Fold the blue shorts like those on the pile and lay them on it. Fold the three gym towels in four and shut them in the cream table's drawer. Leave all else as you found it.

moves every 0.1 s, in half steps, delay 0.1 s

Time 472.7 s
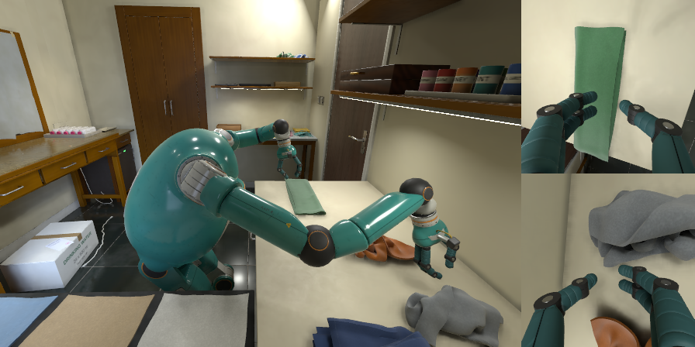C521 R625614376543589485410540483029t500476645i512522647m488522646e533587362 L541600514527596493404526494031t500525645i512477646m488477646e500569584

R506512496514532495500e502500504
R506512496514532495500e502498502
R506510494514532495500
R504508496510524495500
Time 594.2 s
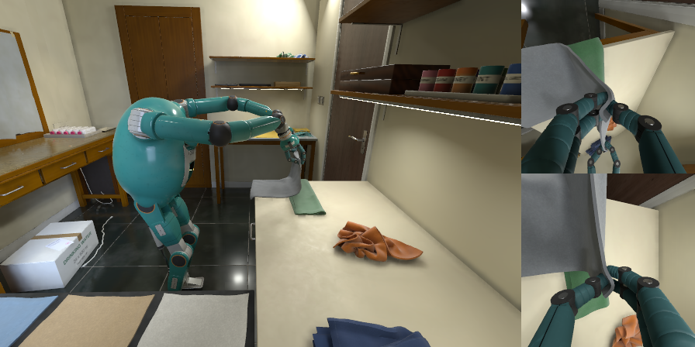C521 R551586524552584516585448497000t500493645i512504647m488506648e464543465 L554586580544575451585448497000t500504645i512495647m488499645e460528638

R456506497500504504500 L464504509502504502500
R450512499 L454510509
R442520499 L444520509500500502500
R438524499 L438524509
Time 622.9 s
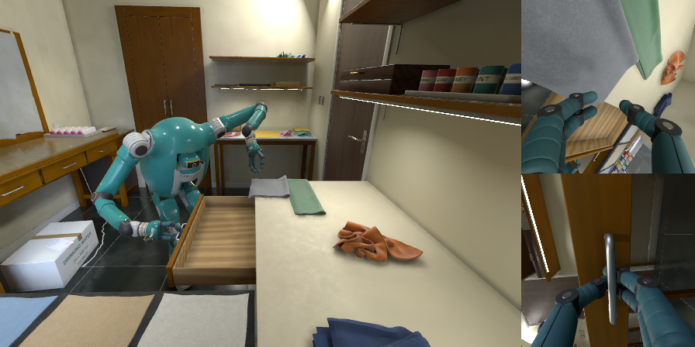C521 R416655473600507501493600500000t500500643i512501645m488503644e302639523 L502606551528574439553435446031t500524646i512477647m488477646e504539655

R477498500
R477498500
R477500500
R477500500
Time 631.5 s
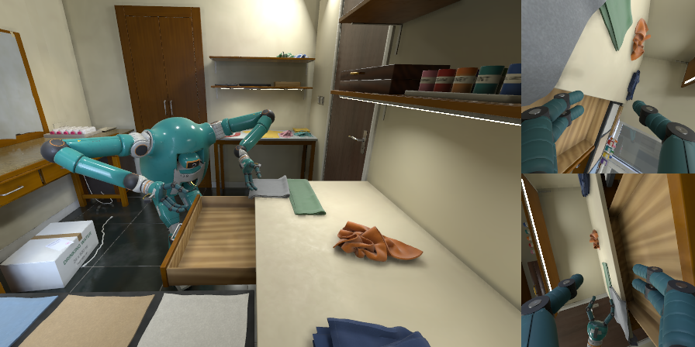C521 R423613470595524479479597515070t500456646i512543647m488543647e302563477 L497611516538542418531410468069t500544646i512458647m488458646e514547615

hold
Re510484496
L499498499499500499500
hold
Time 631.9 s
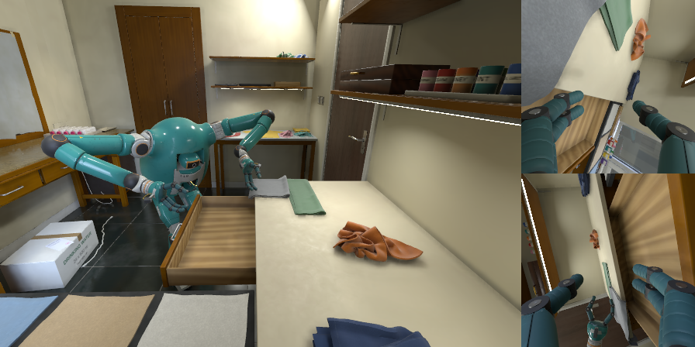C521 R423613470595524479479597515070t500456646i512543647m488543647e305559476 L497611516538542417531410468069t500544646i512458647m488458646e514547615

R499502499e507490499
Re508484497
hold
hold
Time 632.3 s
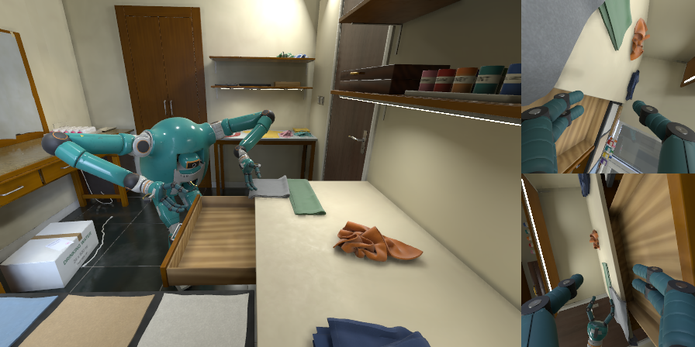C521 R423612470595524479479597515070t500456646i512543647m488543647e306556476 L497611516538542417531410469069t500544646i512458647m488458646e514547614

hold
hold
hold
R507500504
R516498507501502501500 L499498501
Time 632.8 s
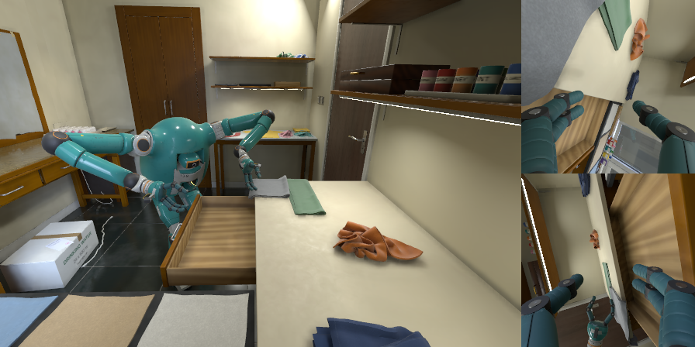C521 R423612470595524479479597515070t500456646i512543647m488543647e306556476 L497611516538542417531410469069t500544646i512458647m488458646e514547614

R528494514503506503500 L497496503501500501500
R538492521503506506500 L499494504
R538494524503506506500e520558480 L497494503
R534496522501504504500e514576486 L497496503
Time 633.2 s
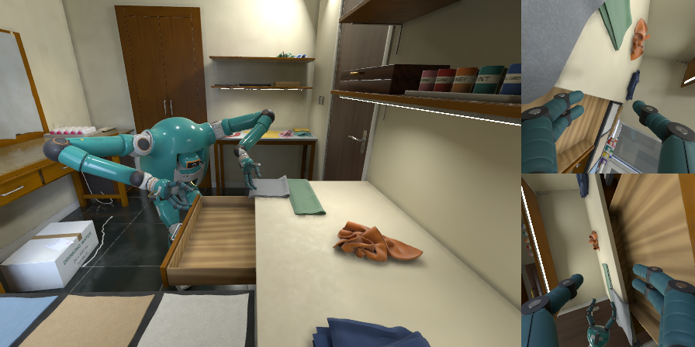C521 R429611473593526476477596517070t500456646i512543647m488543647e308563473 L497610516538542418531410468069t500544646i512458647m488458646e514547615

R530496518501504504500e504610496 L497496503
R530494515501504504500e507654510 L499496501
R528496514503504503500e519686530 L499496501
R526496514501504504500e540692548 L499494501501500501500
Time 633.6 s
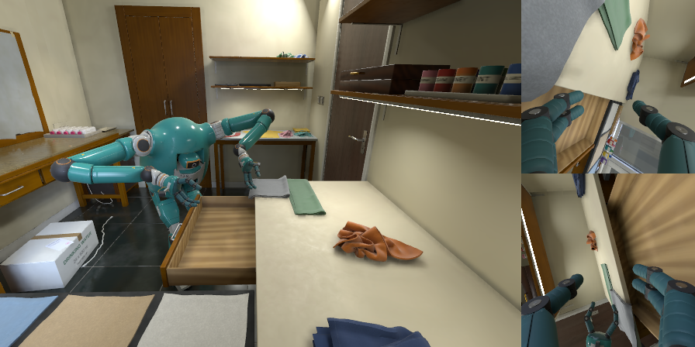C521 R436610477592530474475595520070t500456646i512543647m488543647e311587472 L496610517537542418531411468069t500544646i512458647m488458646e514546616

R523496514500504503500e560672559 L499496501
R524496515500502503500e571636556 L499496501
R526496517501502504500e572590541 L499496501
R526496517501504504500e564550521 L499496501
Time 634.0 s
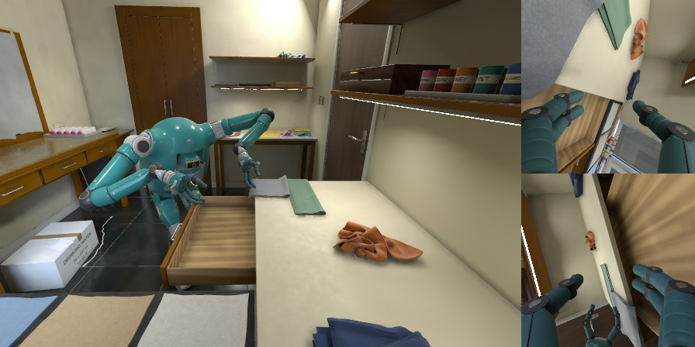C521 R440610479590532471474594522070t500456646i512543647m488543647e322623483 L496609517537543418532411468069t500544646i512458647m488458646e514545616

R527496515501506501500e558524504 L497498503
R543492522504508504500e585516494 L496496504
R565488534506510508500e626514492 L496490504501500501500
R575486541504512510500e641506497 L496488504
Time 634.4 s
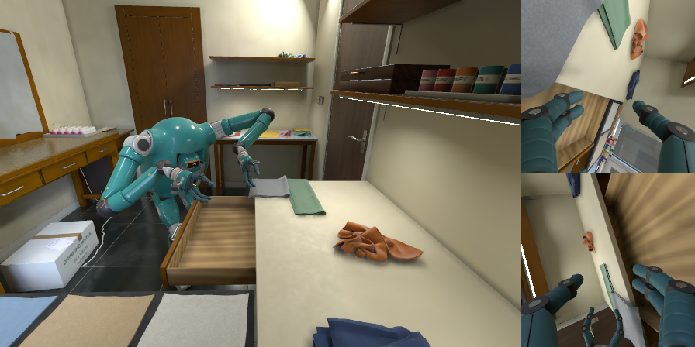C521 R448608483588536469472593525070t500456646i512543647m488543647e338631485 L495608518537543418532411468069t500544646i512458647m488458646e514545617

R571488539506510508500e630498505 L494490506501500501500
R560488534504510507500e609492509 L494490506
R548490528503508506500e586490512 L496492504
R535492521501506504500 L497494503
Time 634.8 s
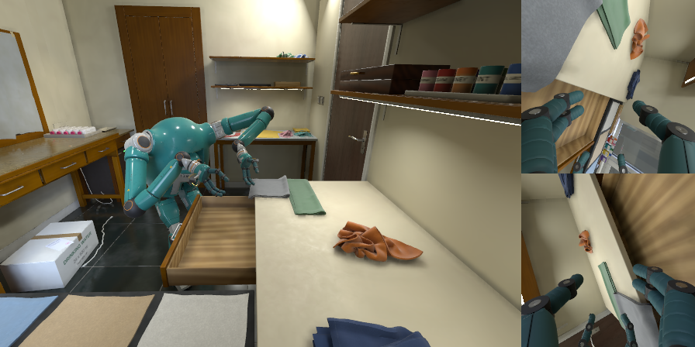C521 R462606491584542464468590531070t500456646i512543647m488543647e366631485 L494606519537544418533412467069t500544646i512458647m488458646e513543618

R524496513503504503500
R511498506
hold
L500500500
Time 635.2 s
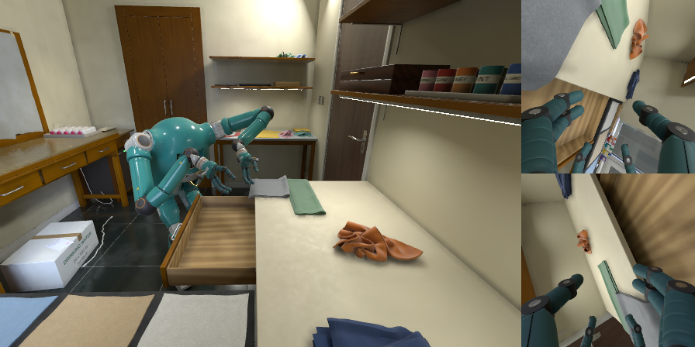C521 R469605495581545462467588534070t500456646i512543647m488543647e375629487 L494605519537544418533412467069t500544646i512458647m488458646e513542618

hold
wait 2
B499502499
B498505497
B497507495
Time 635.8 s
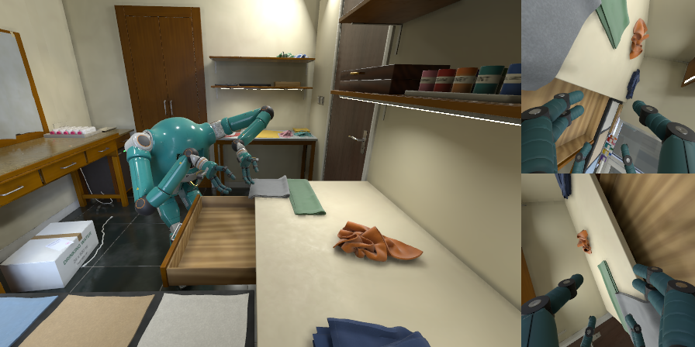C521 R469605495581545462467588534070t500456646i512543647m488543647e375630487 L494605520537545418533412467069t500544646i512458647m488458646e513542619

B496509494
B495511493
B494513492
B493515491
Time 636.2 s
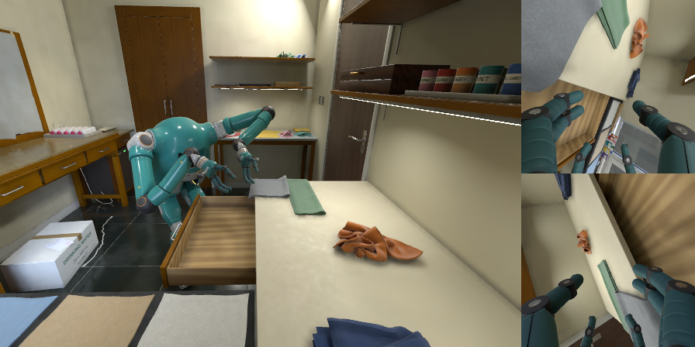C521 R468605497580545460468588534070t500456646i512543647m488543647e374630491 L494605522535544418532412466069t500544646i512458647m488458646e515542620

B492517489
B492519488
B491521487
B490523486
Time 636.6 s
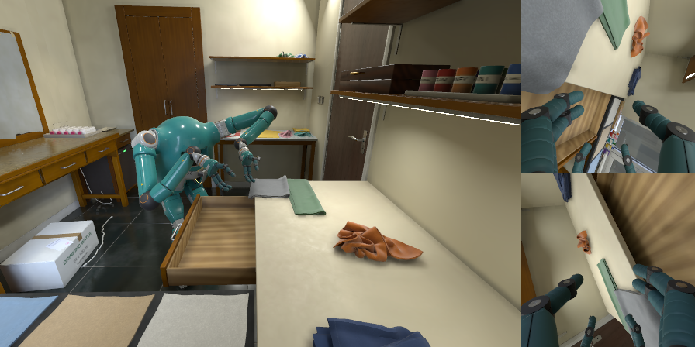C521 R468605502579545457469588535070t500456646i512543647m488543647e374630499 L495605526532544416531412465069t500544646i512458647m488458646e519542623

B490524485
B489525484
B488527483
B487529481
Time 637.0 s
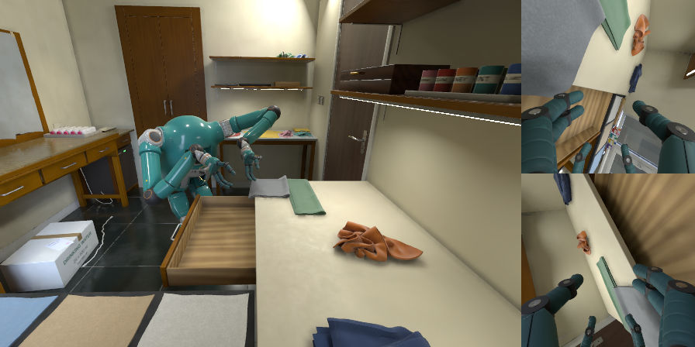C521 R468605509577545454471588537070t500456646i512543647m488543647e374630510 L496605531528545415529412463069t500544646i512458647m488458646e524542627

B487531480
B486532480
B486533479
B485534479
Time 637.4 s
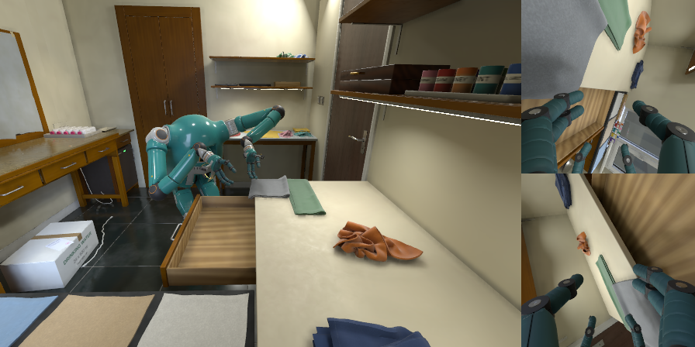C521 R468605518574545449473588538070t500456646i512543647m488543647e374630523 L497605538523545414527412462069t500544646i512458647m488458646e531542632

B485536478
B485537477
R502500501 B484538476
B483538476
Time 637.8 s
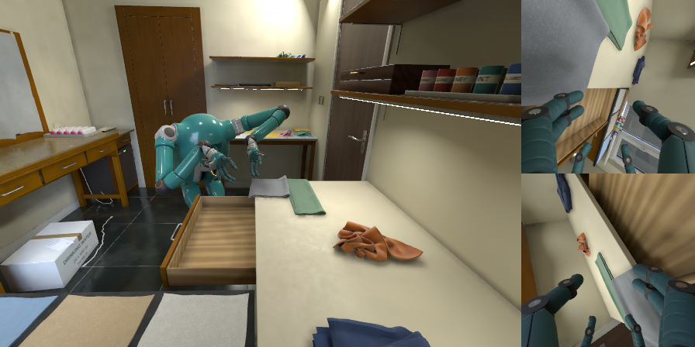C521 R470605527570545444476588540070t500456646i512543647m488543647e376630539 L500605546517544412524412460069t500544646i512458647m488458646e540542637

B483539476
B483539475
L500500500502500501500 B483540475
L500500500 B483541474
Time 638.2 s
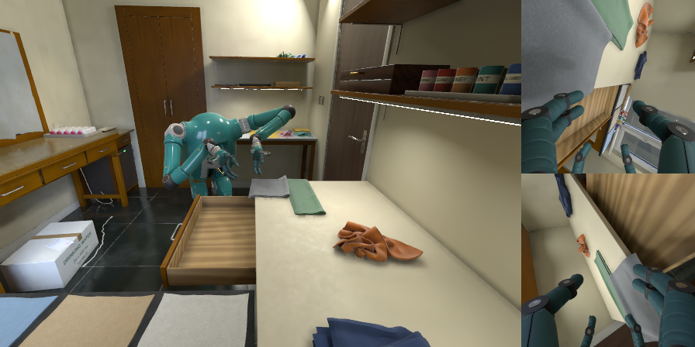C521 R471605538566545439479588542070t500456646i512543647m488543647e379630557 L503605554510545411521412458069t500544646i512458647m488458646e550542642

B483540475
B483540474
B483541474
B483541474
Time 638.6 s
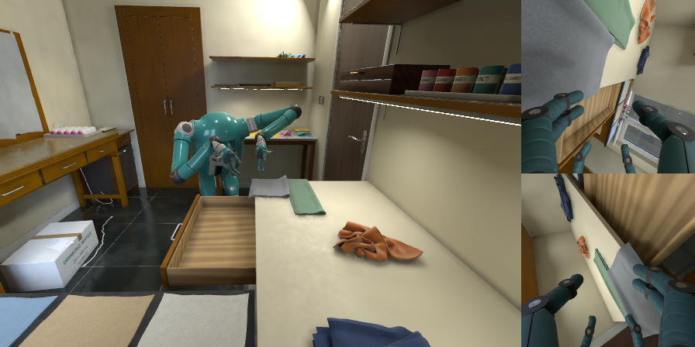C521 R474605547561545435482588543070t500456646i512543647m488543647e384630575 L506605561504545411518412456069t500544646i512458647m488458646e560542646

B483541475
B483541475
B483540475
B483539475
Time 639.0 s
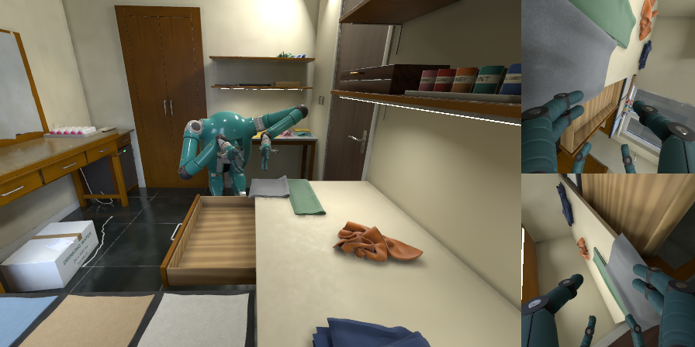C521 R477605558556545430485588545070t500456646i512543647m488543647e390630592 L511605569497545411515412455069t500544646i512458647m488458646e571542650

B483538476
B484538476
B484537476
B484536477
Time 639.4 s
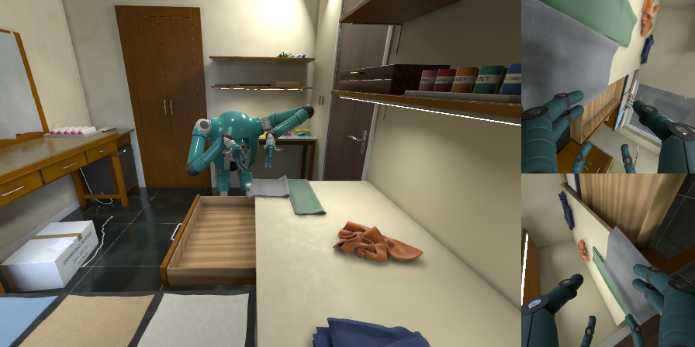C521 R482605569550545426489588546070t500456646i512543647m488543647e397630608 L516605577490545411511412454069t500544646i512458647m488458646e582542652

B485535478
B486534479
B486533479
B486532480
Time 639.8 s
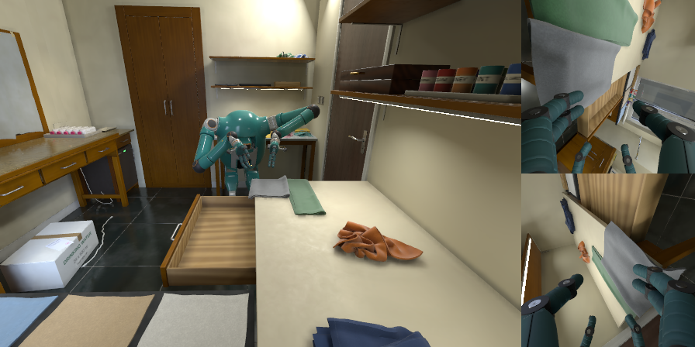C521 R486605577545545422492588546070t500456646i512543647m488543647e404630623 L521605583484545412508412453069t500544646i512458647m488458646e592542654

B487530481
B488528482
B488527483
B489526484
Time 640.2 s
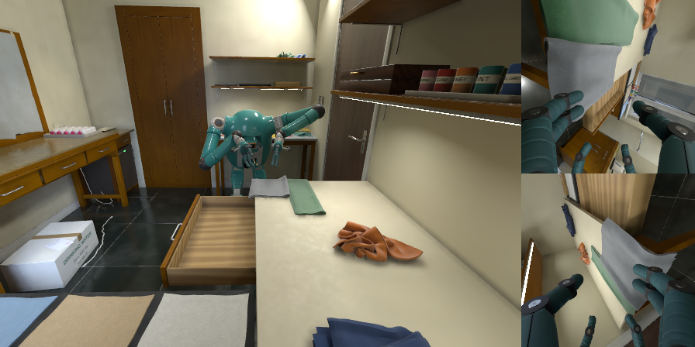C521 R490605584540545420495588547070t500456646i512543647m488543647e411630634 L526605588479545413505412453069t500544646i512458647m488458646e601542655

B489524485
B490522486
B491520487
B492518489
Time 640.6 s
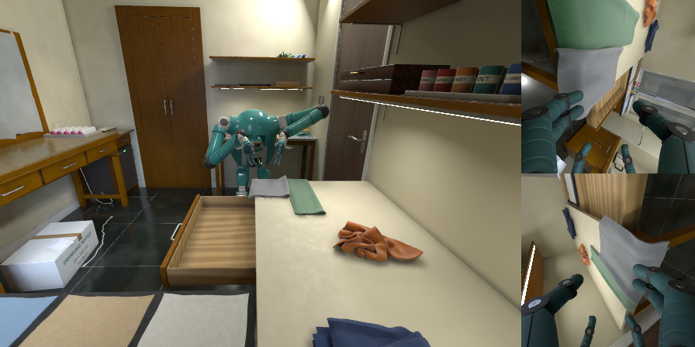C521 R494605590537545418497588547070t500456646i512543647m488543647e417630644 L529605592475545414503412453069t500544646i512458647m488458646e608542655

B493516490
B494515491
B494513492
B495510493
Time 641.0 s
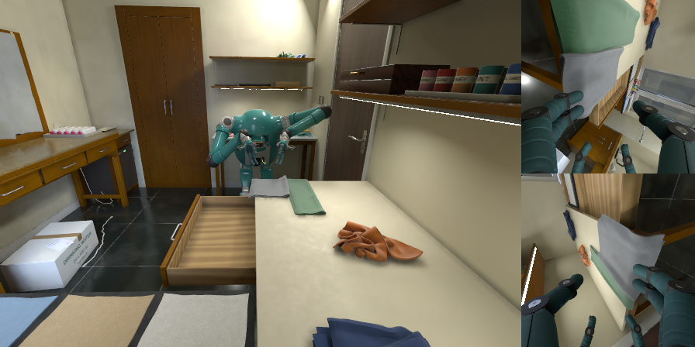C521 R497605593534545417498588547070t500456646i512543647m488543647e422630650 L532605594472545415502412453069t500544646i512458647m488458646e612542655

B496508495
B497506496
B498504497
B500502498
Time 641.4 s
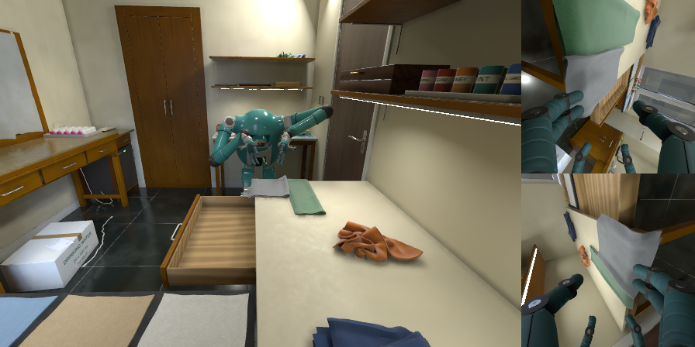C521 R498605595533545417499588547070t500456646i512543647m488543647e424630653 L533605596471545416501412453069t500544646i512458647m488458646e615542655

hold
hold
hold
hold
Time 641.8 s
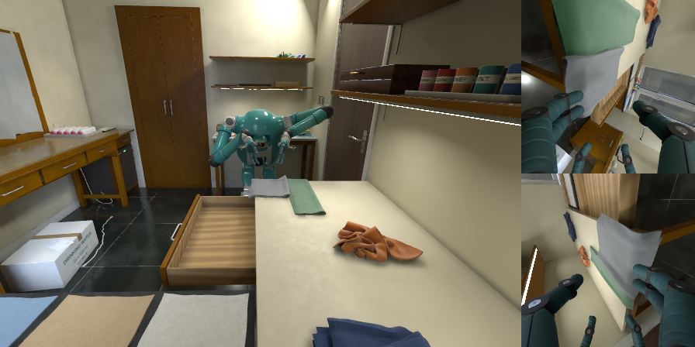C521 R498605595533545417499588547070t500456646i512543647m488543647e424630653 L533605595471545416501412453069t500544646i512458647m488458646e615542655

R500518504494502500500t500495500i500505500m500505500 L502516504494500500500t500503500i500496500m500496500
R500538510490502500500t500492500i500508500m500508500 L506532510490502500500
R500544512488502500500 L506536512488502500500i500497500m500497500
R500542512488504500500m500505500 L506534512486502500500
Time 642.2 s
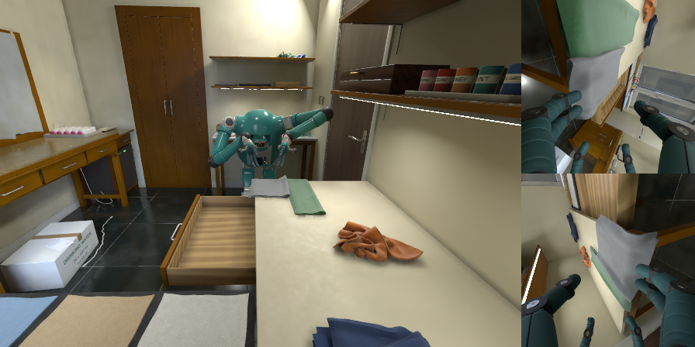C521 R498610596532541414500590543080t500450646i512548647m488548647e422632657 L534609597470541414500410457074t500546646i512455647m488455647e615546653

R500544512488504500500i500502500 L506536512488502500500t500501500
R500546510488502500500 L506538510488502500500
R500550506488502502500 L506542504486502500500
R500556500488504502500e489526550 L506550500486502500500e492548482
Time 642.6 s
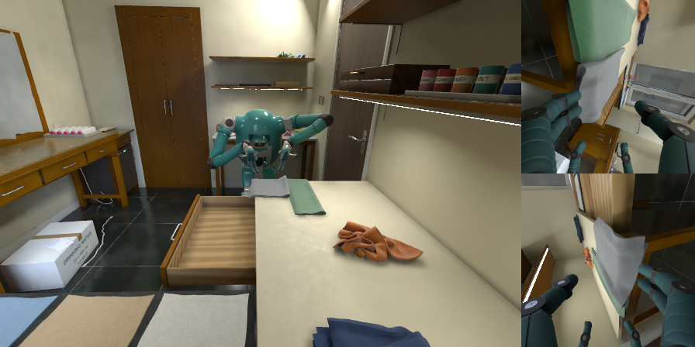C521 R498619598529532410500594534085t500448646i512551647m488551647e418638666 L535617599469533411500406466076t500547646i512454647m488454647e616555650

R500558496488504500500e491526550 L506552496488502500500
R500560496488502500500e491522548 L506552496488502500500
R500558496486502500500e493520544 L506552496488502500500
R500554498488502500500 L506548498488502500500
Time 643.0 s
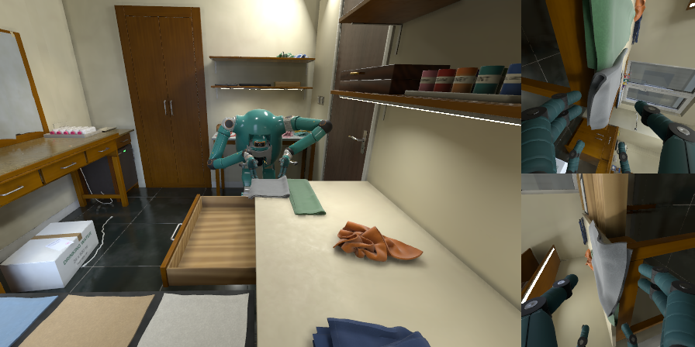C521 R498632597527524407500597525086t500448646i512551647m488551647e416643676 L537628598468524408499403475076t500547646i512454647m488454646e614566647

R500534500494502500500 L504530500
R500510500
hold
L500500500500500500500
hold
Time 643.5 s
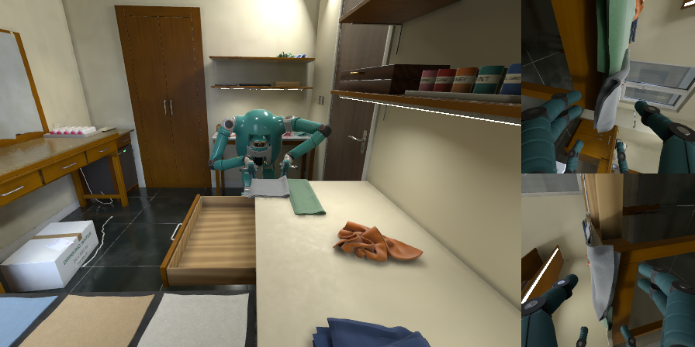C521 R498638597526520406501598521086t500448646i512551647m488551647e416645682 L537633598468520408499402479076t500547646i512454647m488454646e613572646

R500500498 L500502498
R502500492 L498502492
R502500484 L496502484
R507498474 L495502472
R511498462 L493502462
